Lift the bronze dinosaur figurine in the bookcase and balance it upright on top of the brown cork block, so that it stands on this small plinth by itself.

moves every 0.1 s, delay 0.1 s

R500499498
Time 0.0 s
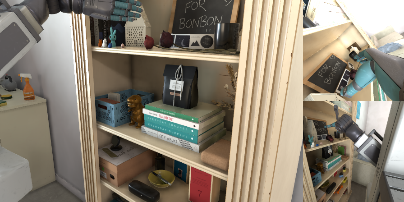C515 R483477459571517569570499428093t515490622i521603619m504605623r487605619l472601598e418487426

R500500498499500501500t500504500i500497501m500496500r500496500l500498501
R498500498497499502500t500505500i500496501m500495500r500495500l500497502
R496501498493498504500i500496501m500495500
R493503497489497506500t500503500m500496500r500497500
R491504496487495508500m500498500l500498501
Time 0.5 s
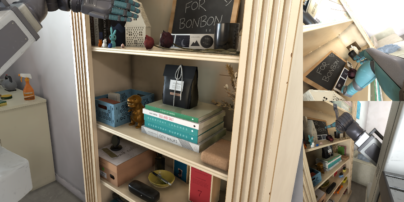C515 R481478459568527568572496430089t515495622i521599620m504599623r488600620l472599600e417484425

R490507495485494508500
R489509495484494508500i500499501
R489511495485493508500t500502500i500498501m500499500r500499500
R489512495485492508500t500501500i500499500m500499500r500500499
R489514494485492508500m500499500r500500499
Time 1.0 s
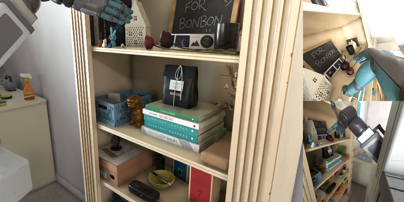C515 R474484457554555564581489442086t515497622i521597621m504598623r488598619l472597601e416480422

R489516495485492507500m500501500r500501500
R489518496484492507500m500501500
R489520496485491507500
R490521497485491508500
R490523497485491507500
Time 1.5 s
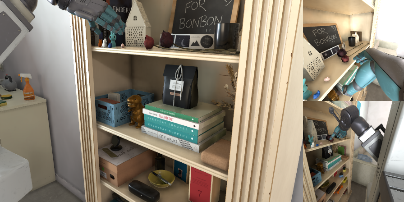C515 R468496455536577552590486458086t515497622i521598621m504599623r488599619l472597601e415480421

R491524499485491507500
R491525500485490507500
R492525500486490507500
R492526500486490507500
R493527501486490506500
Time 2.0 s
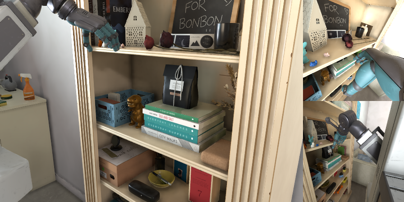C515 R462510456518592534597489479086t515497622i521598621m504599623r488599619l472597601e417484424

R493527503486489506500
R494528503486488505500
R496527504487488504500
R497527504487487504500
R499527505488486503500
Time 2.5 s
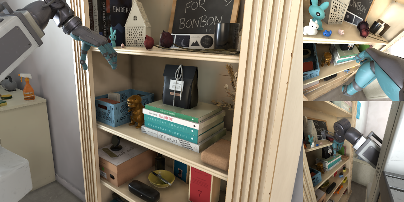C515 R459524457506599514600494500086t515497622i521598621m504599623r488599619l472597601e418490427

R501526507489485502500
R503525508491485500500
R505523510492484498500
R506521511493484497500
R508519512494483496500
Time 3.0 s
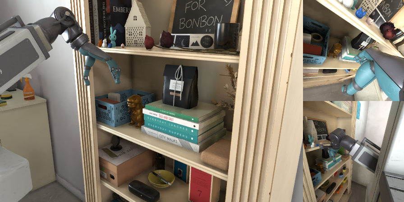C515 R461539463506600494595496531086t515497622i521598621m504599623r488599619l472597601e422501433

R509518512495483496500
R510515512496483495500
R511513513497483495500
R512511513498482495500
R513508512499483494500
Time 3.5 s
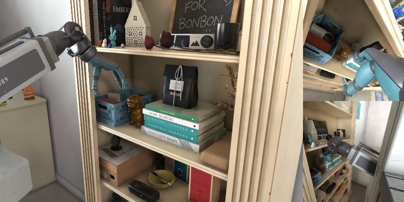C515 R466547470517598489579493560086t515497622i521598621m504599623r488599619l472597601e427509435

R513506511500484494500
R511503509500487496500
R509501505500491497500
R506500502501495498500
hold
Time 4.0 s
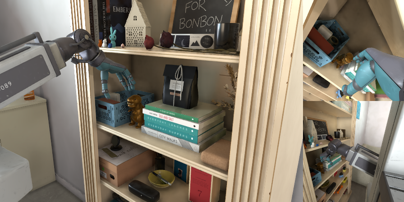C515 R472549475526596493565488575086t515497622i521598621m504599623r488599619l472597601e431512435

hold
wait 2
R500499498
R500499497
hold
hold
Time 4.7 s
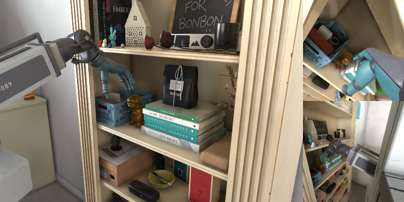C515 R472549475526596493564488575086t515497622i521598621m504599623r488599619l472597601e431512434

R501499499
R502500501501500499500
R504501503502500498500
R508503507504500496500
R511505512506500494500
R515509518509501491500
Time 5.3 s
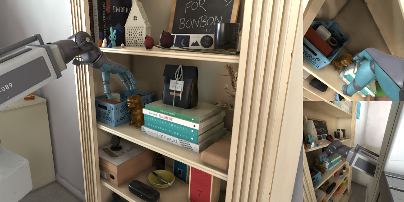C515 R474550478530595497564482575086t515497622i521598621m504599623r488599619l472597601e432516436

R518511521510501490500
R518516521510500490500
R516520519510500490500
R513523514508500492500
R509524509505500495500
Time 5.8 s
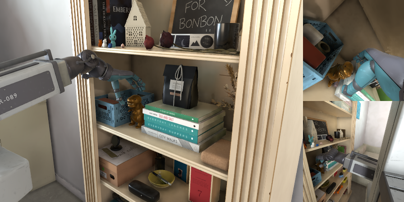C515 R483557488545589511560461570086t515497622i521598621m504599623r488599619l472597601e433527439

R506520504503500497500
R504514502502500498500
R503509501502500499500
R503506501
R502504500
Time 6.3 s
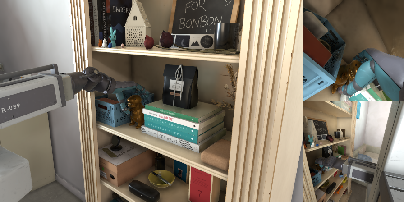C515 R486567492550585516558454567086t515497622i521598621m504599623r488599619l472597601e434538441

hold
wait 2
Rt500503500i500497501m500496500r500497500
R501499499t500507500i500494502m500493500r500493500l500497501
R502499500t500510500i500491502m500490500r500490500l500494503
Rt500511500i500490501m500490500r500489500
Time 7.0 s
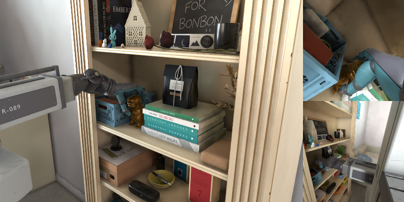C515 R487568493550585516558454567077t515502622i521593622m504594623r488594620l472595602e435539442

R501500500t500510500i500489501m500489500r500489500l501495502
Rt500507500i500489500m500489500r500489500l501494502
R501499500t500506500i500489500m500489500r500490500l500492502
Rt500505500i500490500m500489500r500490500l500491502
R501499499t500501500i500490500m500489500r500489500l500493502
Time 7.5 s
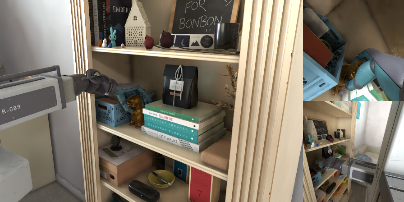C515 R487568494550585516557454567049t515514622i521578623m504578623r488579620l472586605e435539442

Rt500498500i500499500m500501500r500495500l500494502
Rt500507499i500499499m500502499l500493501
Rt501516497i499497499m500501499l500493501
Ri499494499m500497499
Rt500514497i499490499m500491498r500499500l500497500
